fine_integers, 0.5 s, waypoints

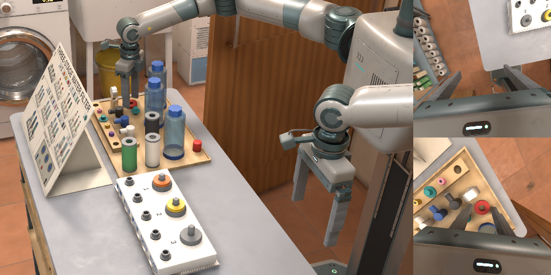R 611 -625 33, 0 0 -100, -63 -78 0, 60. L 468 352 307, 0 0 -100, 0 -100 0, 128. Base. Camera 1021 1113 1110, -31 -76 -57, -94 34 6
61060,-62524,3264,-29596,10443,79,6025,46753,35172,30700,31415,4,-25,12800,0,0,0

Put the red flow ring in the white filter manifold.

61095,-62532,2182,-29712,10350,-1,3925,46750,35218,30686,31408,6,-12,12800,46,12,0
